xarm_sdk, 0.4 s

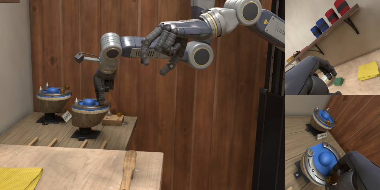R 406 -369 146, -1 1 -100, -11 -99 -1, 10, tips 14 30 124, 15 65 126, 6 45 63, -10 43 56, -22 42 51. L 452 169 361, 50 -7 -87, -86 7 -50, 36, tips 15 -21 125, 24 -72 125, 6 -72 125, -10 -40 66, -21 -39 59. Base. Camera 847 976 501, -40 -89 -23, -91 41 2
right.set_servo_cartesian([405.7, -369.1, 146.2, -179.6, 0.4, -6.3])
right.set_gripper_position(92)
right.move_thumb(14.3, 29.6, 123.8)
right.move_index(15.2, 65.1, 125.9)
right.move_middle(6.4, 45.0, 63.0)
right.move_ring(-9.8, 42.5, 55.8)
right.move_little(-22.0, 41.9, 51.2)
left.set_servo_cartesian([452.4, 169.0, 360.8, -150.0, -1.8, -95.5])
left.set_gripper_position(318)
left.move_thumb(15.2, -21.2, 124.7)
left.move_index(23.5, -72.3, 125.3)
left.move_middle(5.9, -72.0, 125.1)
left.move_ring(-9.7, -40.3, 66.2)
left.move_little(-21.5, -38.9, 59.5)
base.move(0.0, 0.0, 0.0)

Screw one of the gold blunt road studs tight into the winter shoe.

right.set_servo_cartesian([405.9, -367.6, 145.4, -179.6, -0.3, 39.8])
right.set_gripper_position(109)
right.move_thumb(15.4, 27.2, 123.8)
right.move_index(14.7, 66.6, 125.5)
right.move_middle(6.5, 44.2, 71.5)
right.move_ring(-9.8, 40.8, 61.5)
right.move_little(-20.9, 39.3, 58.2)
left.set_servo_cartesian([452.6, 169.0, 360.7, -150.0, -1.8, -95.5])
left.set_gripper_position(315)
left.move_thumb(15.3, -21.2, 124.8)
left.move_index(23.6, -72.2, 125.3)
left.move_middle(5.9, -71.9, 125.2)
left.move_ring(-9.8, -40.5, 65.5)
left.move_little(-21.3, -38.8, 59.5)
base.move(-0.2, -0.1, 0.0)
